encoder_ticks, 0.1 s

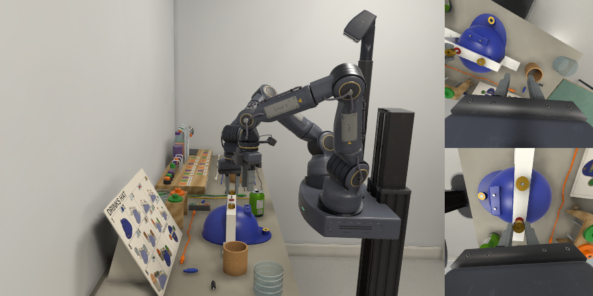R joints -17 56 30 82 -44 67 -36, 460 74 165, 0 1 -100, 99 17 0, 25. L joints 27 13 30 106 -29 67 -144, 406 277 254, 0 1 -100, -37 93 1, 38. Torso joints 531. Base. Camera 437 1487 648, 4 -98 -22, -100 -5 2
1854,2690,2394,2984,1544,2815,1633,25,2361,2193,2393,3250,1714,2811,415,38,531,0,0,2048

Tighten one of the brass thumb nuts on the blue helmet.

1860,2693,2393,2989,1542,2803,1632,0,2361,2193,2393,3250,1714,2811,415,38,531,0,0,2048
